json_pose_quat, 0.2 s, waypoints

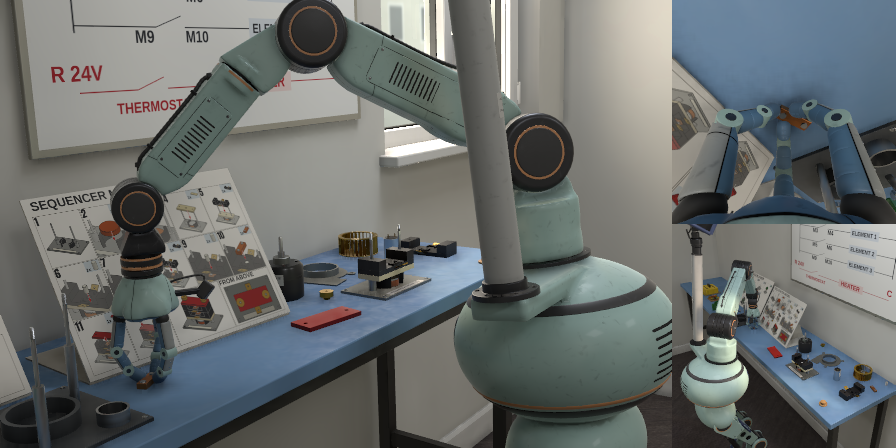R 363 441 14, 0 0 -100, -45 90 0, 14, tips 0 -14 145, 14 8 146, -13 7 146. Base. Camera -560 1165 445, 60 -77 -19, -79 -61 -4
{"arm": {"position": [0.363, 0.441, 0.014], "rotation": [0.000, 0.229, -0.973, -0.002], "gripper": 0.014, "thumb": [0.000, -0.014, 0.145], "index": [0.014, 0.008, 0.146], "middle": [-0.013, 0.007, 0.146]}, "base": [0.000, 0.000, 0.000]}

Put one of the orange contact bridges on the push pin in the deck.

{"arm": {"position": [0.362, 0.441, 0.012], "rotation": [0.001, 0.229, -0.974, -0.001], "gripper": 0.000, "thumb": [0.000, 0.000, 0.138], "index": [-0.005, -0.003, 0.134], "middle": [0.005, -0.003, 0.134]}}
